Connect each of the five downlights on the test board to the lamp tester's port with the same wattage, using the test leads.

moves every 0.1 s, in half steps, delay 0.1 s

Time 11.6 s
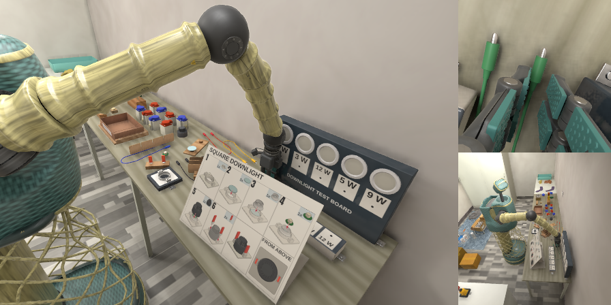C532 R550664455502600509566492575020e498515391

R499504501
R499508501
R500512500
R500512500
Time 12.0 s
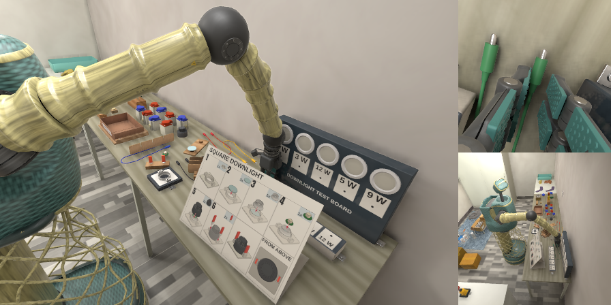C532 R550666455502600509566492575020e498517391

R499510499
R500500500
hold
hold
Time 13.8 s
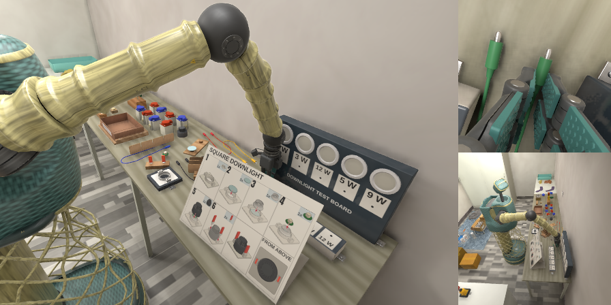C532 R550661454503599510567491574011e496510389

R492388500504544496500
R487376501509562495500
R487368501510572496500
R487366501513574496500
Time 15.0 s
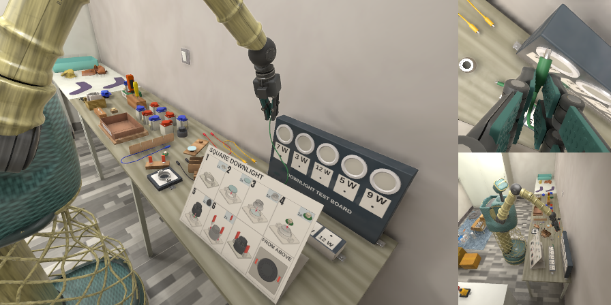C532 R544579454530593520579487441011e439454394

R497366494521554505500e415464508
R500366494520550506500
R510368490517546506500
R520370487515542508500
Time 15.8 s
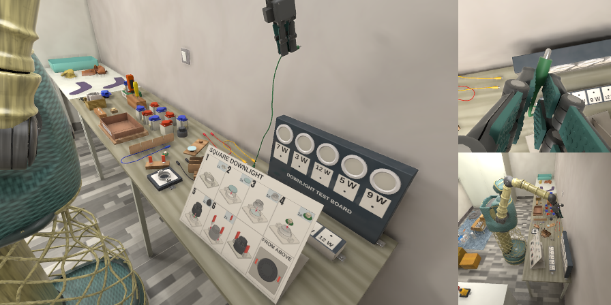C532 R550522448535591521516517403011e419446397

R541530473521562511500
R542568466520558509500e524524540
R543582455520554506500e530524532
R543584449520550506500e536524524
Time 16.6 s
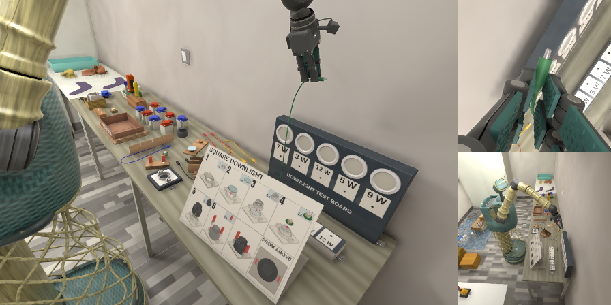C532 R568550430539590518446538425011e435456406

R533590442492492500500
R528592439486478502500
R521594434480462505500
R516594433474450508500
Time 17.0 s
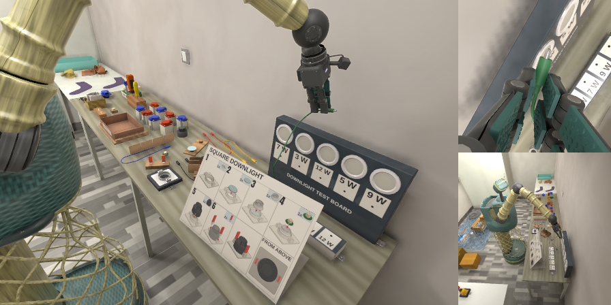C532 R575570417536592515454531417011e450461397

R516592435471440510500
R519590438471432513500
R520588440475430515500
R522586441478430515500
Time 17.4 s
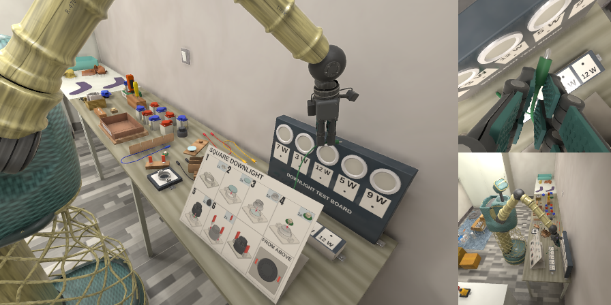C532 R579591403522597509496510401011e468470385

R522584441481430515500
R522582444484432515500
R519572453488442514500e561562462
R515558461490452512500e546554473
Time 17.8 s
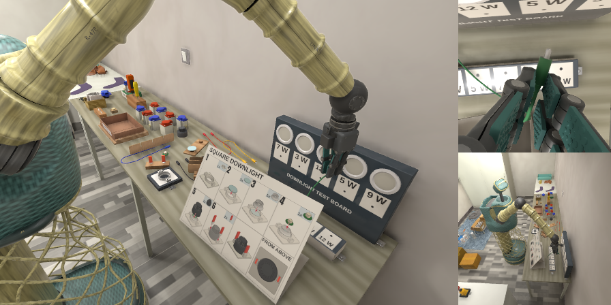C532 R585609390507600503545500411011e483484373

R509538475494466508500e532538478
R505522485497478506500e520524484
R500510494
R500502500500496500500
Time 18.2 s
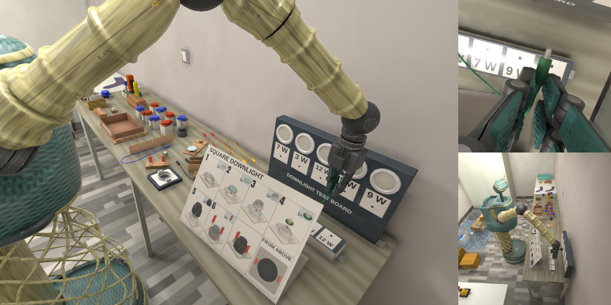C532 R587617384500600500565500424011e489490370

hold
hold
hold
hold
R499498501
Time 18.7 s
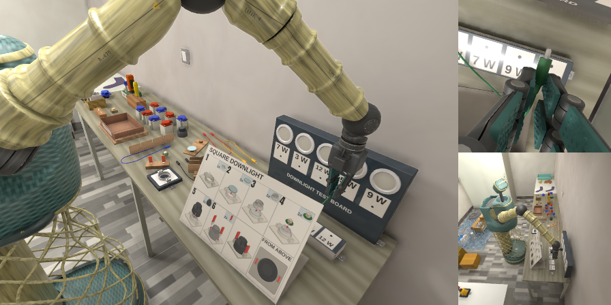C532 R587617384500600501565500424011e489490369

R499496501
hold
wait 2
R510504490501500499500
R523510478503500494500
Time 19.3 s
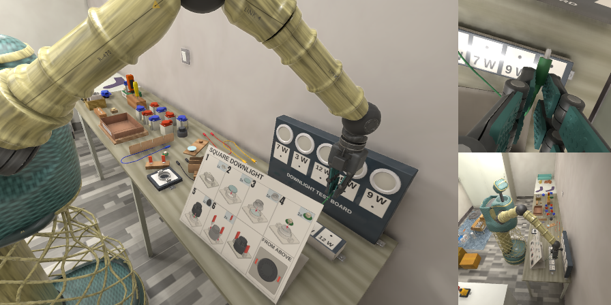C532 R587617384500600501565500424011e489491369

R544520459506500492500
R561528445509498489500
R571542447510498490500
R571550461509500489500
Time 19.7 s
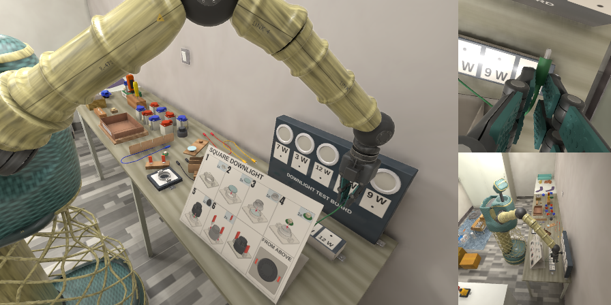C532 R598622375506600506566500425011e496500359

R557556493
R540550520502500496500
R529532531
R522512526
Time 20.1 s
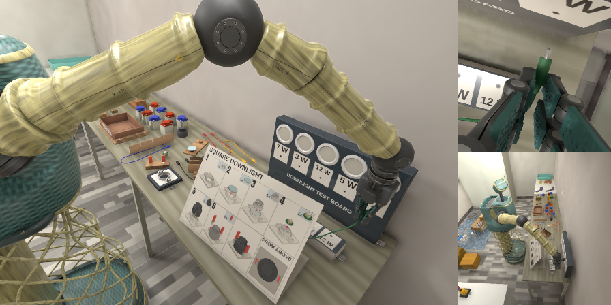C532 R610634373509599509566500425011e502513359

R511500515
hold
hold
hold
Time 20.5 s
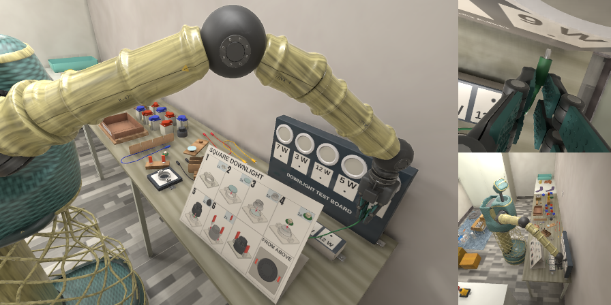C532 R612635376510599509566500425011e503515360

hold
hold
R505500509
R511502517
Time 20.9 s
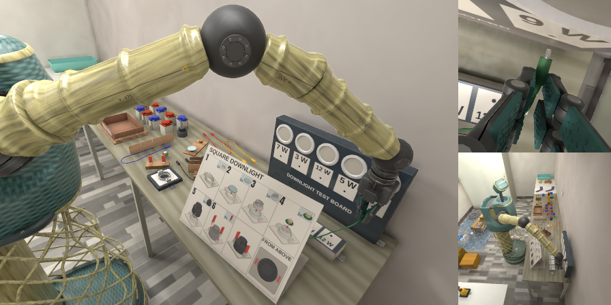C532 R612634376510599509566500425011e503516360

R511502517
R508498512
R508496509
R511496512
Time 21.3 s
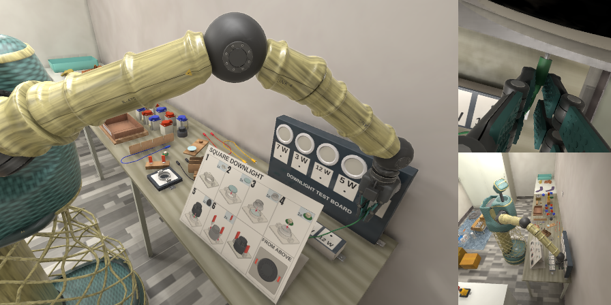C532 R614635378509599508566500425011e504518362

R510494510506500492500
R508492509512500486500
R508490509513500485500
R504492507509500489500
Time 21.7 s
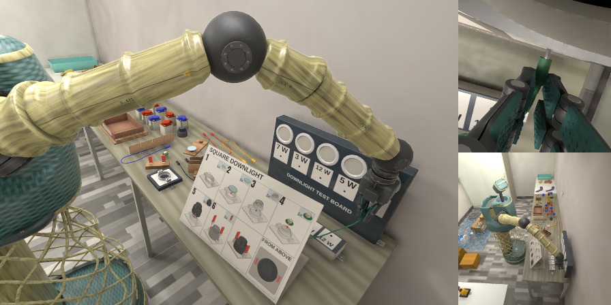C532 R614635378514598513566500425011e503516358

R503490506506500492500
hold
hold
hold
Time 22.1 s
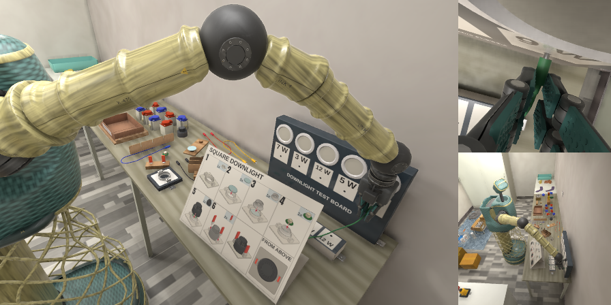C532 R615635379517597515566500425011e503515357

R498490504
R496490501
hold
R497490500
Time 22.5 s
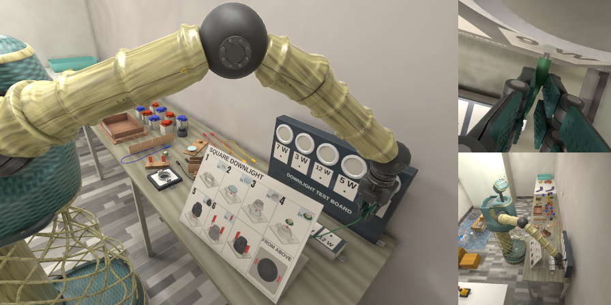C532 R614635379518597515565500424011e503514356

hold
hold
hold
hold
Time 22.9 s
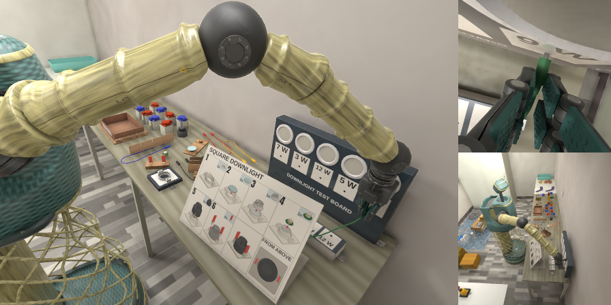C532 R614634379518597516566500425011e503514356

R501496504
R504496507
R510496510
R514498515
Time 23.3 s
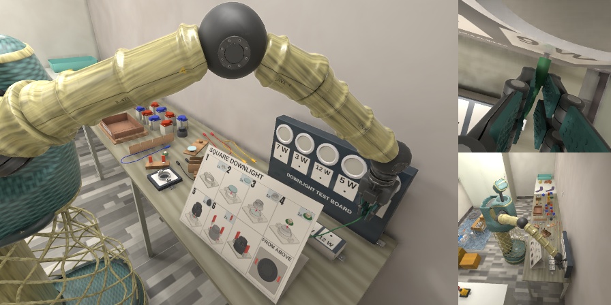C532 R615634379517597516566500425011e503515356

R516498518
R516498518
R514498515
R515498516
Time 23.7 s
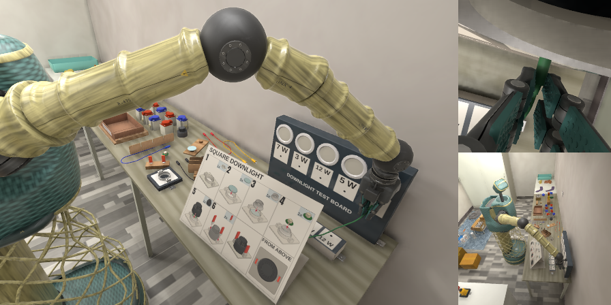C532 R616634379516598515566501425011e504516358

hold
hold
R505498509
R497498503
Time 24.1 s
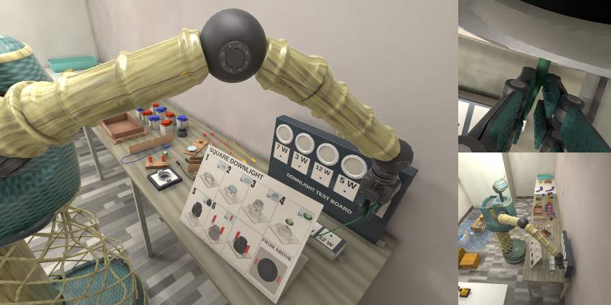C532 R616634379517597515566500425011e503516357

R496498501
R496498501
hold
hold
R496498501501500499515
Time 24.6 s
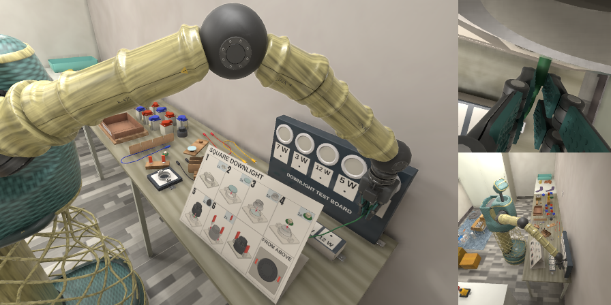C532 R615634379518597516566500424011e503514357

hold
R497496503
hold
hold
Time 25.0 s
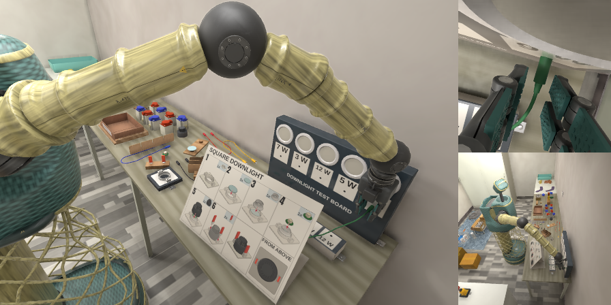C532 R615634380519597516565500424026e503514356

hold
hold
R494482497
R488466493
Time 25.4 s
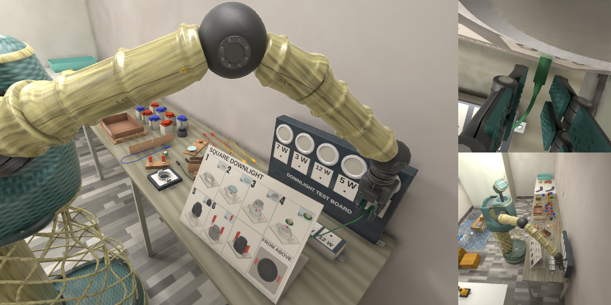C532 R615633379519597516565500424026e502513356

R465450483501506501500
R441446481505518506508
R422454504512540513500
R411468531518560519514
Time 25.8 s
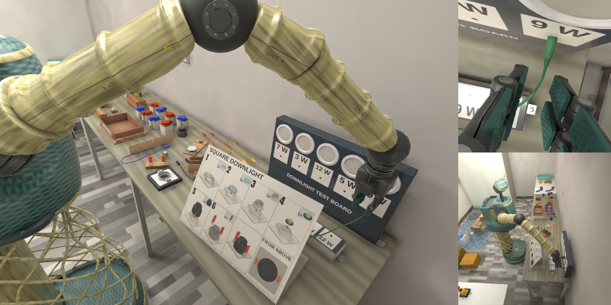C532 R604623377517597519553507415034e495499353

R411478548519570523500
R413482557519574526503e463444551
R419490565519574529500e468458563
R428500575519574532500
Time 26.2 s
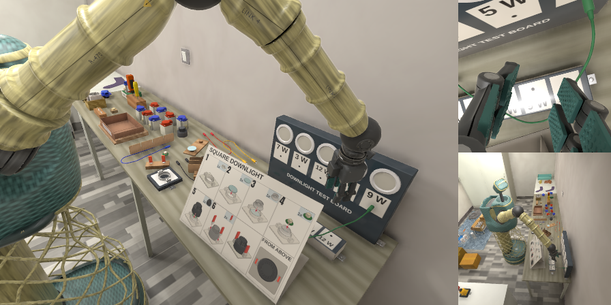C532 R585619389512596525500525403043e487486362

R442512584517574533500
R452518592516574532500
R456524596514574533500
R458526599513572534500
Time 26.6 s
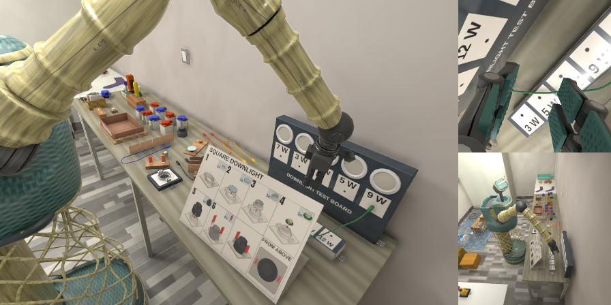C532 R574623408505595532442529424043e484485378

R460526601512570536500
R460530601512570536500
R463542595510566534500
R464556588509560533500
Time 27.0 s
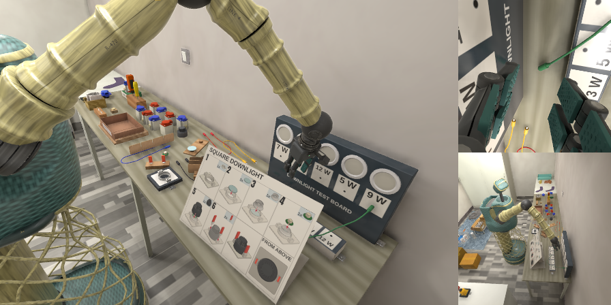C532 R566630430498592539407512466043e482491395

R474572568506542524500e515552551
R483582549504526516500
R489568527
R495544510501504501500
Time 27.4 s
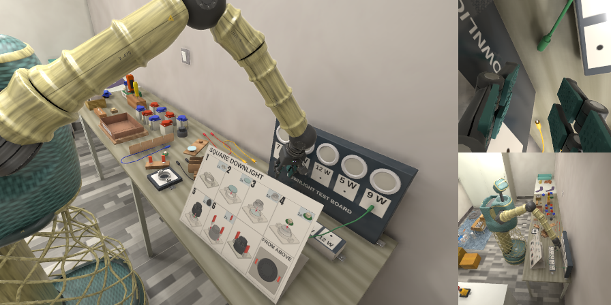C532 R561646441495591541401500488043e486502404

R497520503
hold
hold
hold
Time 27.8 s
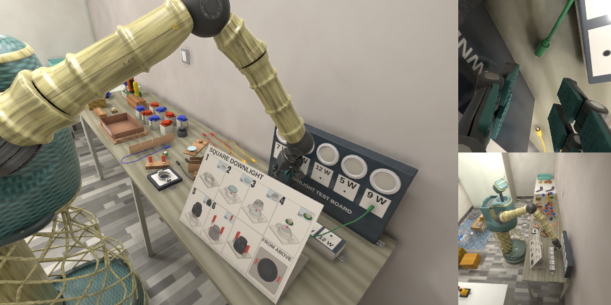C532 R561648442495591542401500489043e487504404

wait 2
R501498499
hold
R499500499
hold
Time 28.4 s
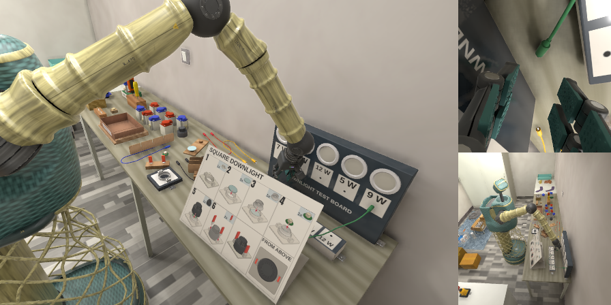C532 R561648441495591542401500489043e487504403

hold
R500512503496506496491
R500530503493512490476
R498548504491516487500
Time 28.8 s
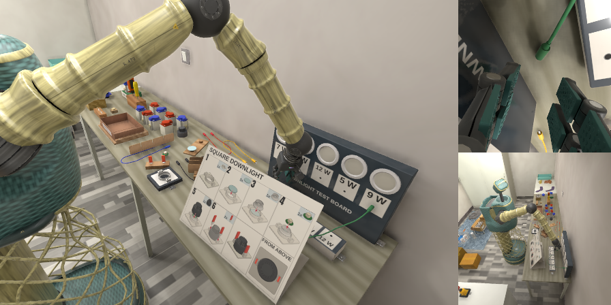C532 R561652442500592540400503493022e487504405

R500556503491518487500
R498548504
R499532501497504497500
R500516500
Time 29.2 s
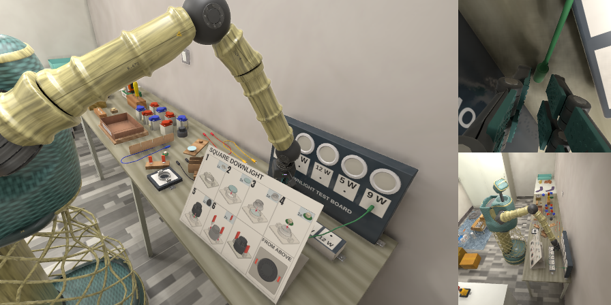C532 R561662442509593535400509501019e488509408

R499508501500500500500
R499504501
hold
hold
